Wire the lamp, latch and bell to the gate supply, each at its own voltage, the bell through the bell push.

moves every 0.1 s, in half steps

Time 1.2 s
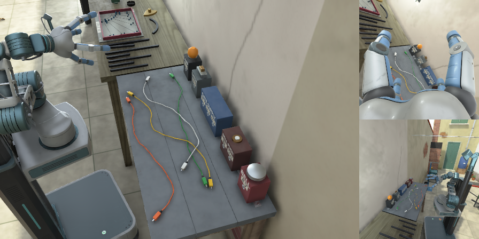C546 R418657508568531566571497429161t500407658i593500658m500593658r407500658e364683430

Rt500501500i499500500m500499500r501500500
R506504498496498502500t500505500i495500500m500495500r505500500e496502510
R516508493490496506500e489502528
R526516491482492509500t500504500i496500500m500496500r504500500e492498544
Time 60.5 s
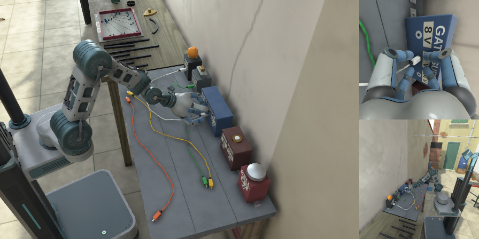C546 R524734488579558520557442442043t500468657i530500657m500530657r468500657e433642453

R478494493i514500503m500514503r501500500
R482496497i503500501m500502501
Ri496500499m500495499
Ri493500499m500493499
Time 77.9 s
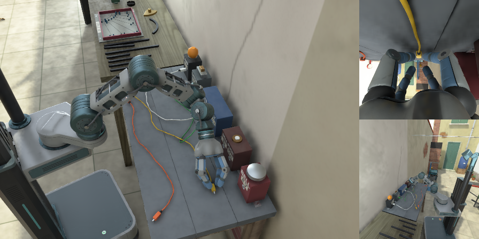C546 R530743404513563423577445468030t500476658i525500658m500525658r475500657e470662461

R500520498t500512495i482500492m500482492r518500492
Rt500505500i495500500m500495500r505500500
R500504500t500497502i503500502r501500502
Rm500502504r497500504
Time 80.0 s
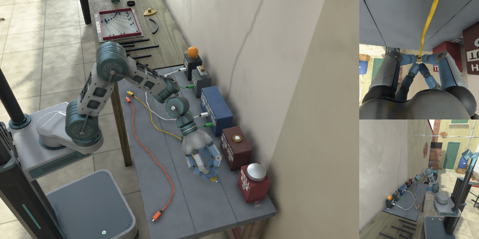C546 R527728405546562437583445507009t500481656i519500656m500509652r490500652e446642449

R489476482502462500500t500522487i467500477m500477483r523500483
R493482474500462502500t500524486i464500474m500474480r526500480
R497490468500462502500t500525485i462500472m500473479r527500479
R501496468502460500500
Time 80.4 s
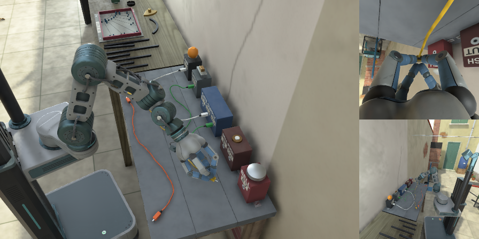C546 R526724401560563450580446526007t500482656i519500656m500508652r491500652e432637438

R503500468502460500500t500524485
R507504468500462500500
R511508470500462500500
R513514473502460500500
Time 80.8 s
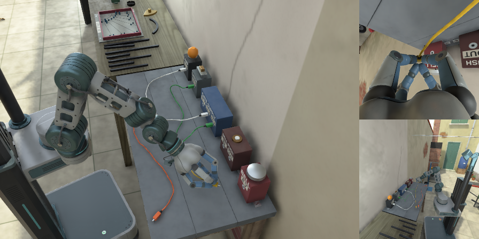C546 R527725395572563471568446550007t500482655i518500656m500508652r491500652e426638426

R515518477502460500500
R517522483502460500500
R520524491500460500500
R520524495500460500500
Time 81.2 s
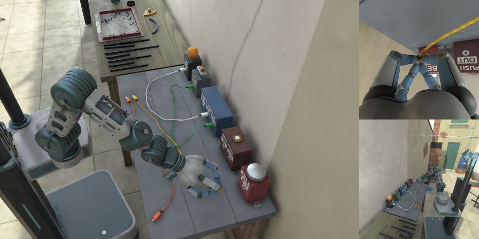C546 R530728392577563490553445565007t500482655i518500656m500508652r491500652e427642414

R520526499502462500500
R526526501502462500500
R536524505500462500500
R544520508500470500500
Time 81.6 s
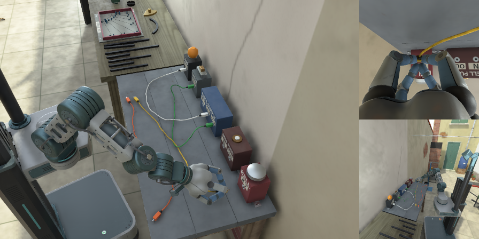C546 R536733393576563514531446578007t500482655i518500656m500508652r491500652e434650403

R547512512500484500500t500522487i465500474m500476481r525500481
R545504512500494500500t500517491i472500482m500483488r518500488
R536502511t500511495i479500488m500490494r510500494
R528502507t500509496i482500490m500493496r508500496
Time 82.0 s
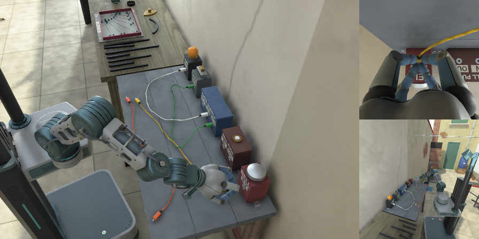C546 R545735396574564520525446580008t500482656i519500656m500509652r490500652e441656402

R522500505
R518500505t500511495
R518500503
R520498505t500512494i480500488m500490493r511500493
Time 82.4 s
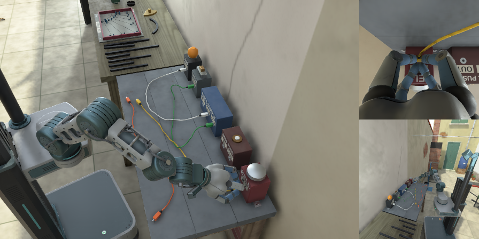C546 R549735396574564520526446580009t500481656i519500656m500509653r490500653e444658403

R524498509t500515492i475500485m500486490r515500490
R522500511t500517491i472500483m500482488r519500487
R518500509t500520489i468500480m500479485r522500485
R518500511t500523486i466500477m500476482r525500481
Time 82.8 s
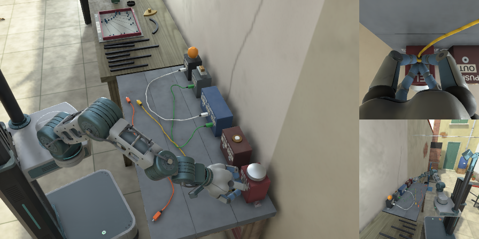C546 R550735396574565519526446580008t500482656i519500655m500508652r491500652e445658403

Rt500525484i463500473m500473478r528500478
hold
Ri463500474r527500478
R518500511m500474479
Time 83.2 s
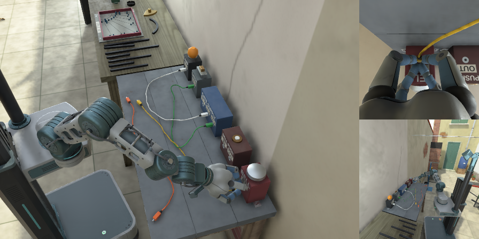C546 R550735396574565519527446580007t500482655i519500655m500508652r491500652e445658403

R525502513
R531502515
R533502515
R531500513
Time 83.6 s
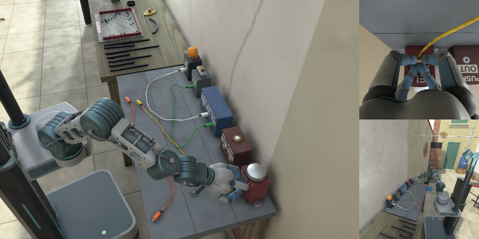C546 R551735397573565519527446580006t500483655i519500655m500508652r491500652e446659403

R531502513
R526500511t500515492i476500486m500483488r517500488
R514500507500498494500t500503499i496500498m500497498r503500498e498508496
R504498504t500498500i502500500m500502500r498500500
R500498504t500497500i503500500m500503500r497500500
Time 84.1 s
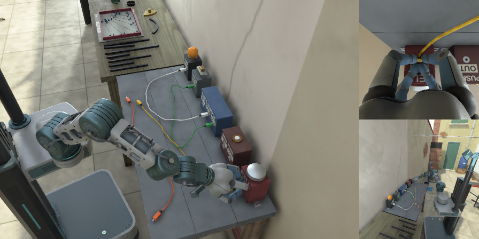C546 R551735397574564520526446580011t500480655i521500656m500510652r489500653e445659403

R500500504t500492500i507500500m500511501r490500501
R498498502t500489501i510500501m500515503r485500503
R494498500t500488502i509500502m500517505r480500505
R488494496t500495502i504500502m500518506r479500506
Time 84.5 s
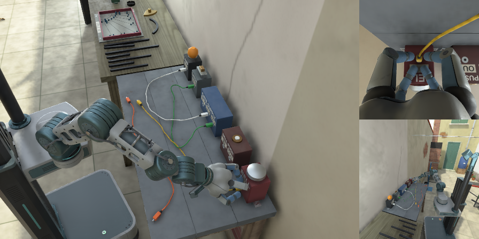C546 R550735397575564520525446580032t500469656i530500656m500520653r480500653e444659403

R482490497t500500501m500517505r480500505
R476480497m500515504r483500504
R472468495m500508502r488500503
R472454495m500498500r501500501
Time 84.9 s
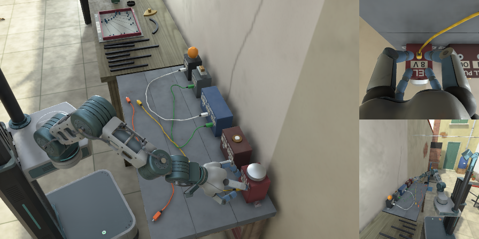C546 R546732396575563520525445580048t500469657i531500658m500536658r461500658e439655402

R478444497m500494499r508500499
R486442497r509500499
R490452496r506500499
R494472498
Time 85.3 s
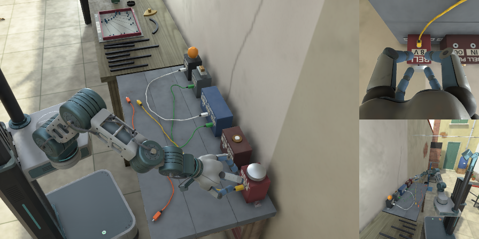C546 R542720394575563520525445580044t500469657i531500658m500532658r467500658e433650404

hold
hold
hold
R491500516t500503500i496500500m500496500r504500500
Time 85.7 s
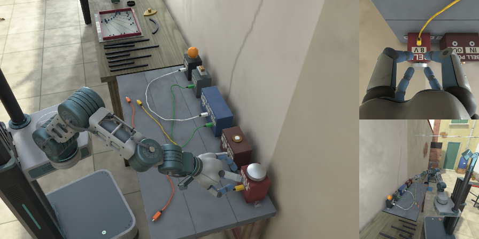C546 R541719395575563520525445580043t500469657i531500658m500531658r468500658e433649404

R477500535500500502500t500503499i494500498m500494498r506500498
R459500562502496506500t500511495i482500492m500481492r519500492
R445500580506492512500t500503499i494500498m500494498r506500498
R440500591509488520500t500508497i487500495m500488495r513500495
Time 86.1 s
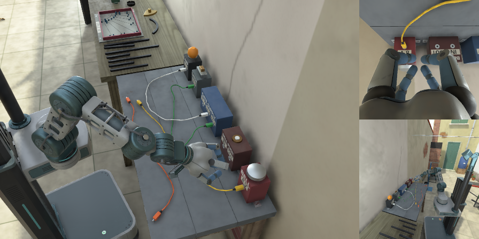C546 R532719408570567524525444579024t500476655i519500654m500519654r481500654e427644409

R440498595511484526500t500497502i504500502m500504502r496500502
R438498597513482529500t500496503i509500504m500509504r491500504
R438500595515480533500t500494503
R438500595515480533500e498498512
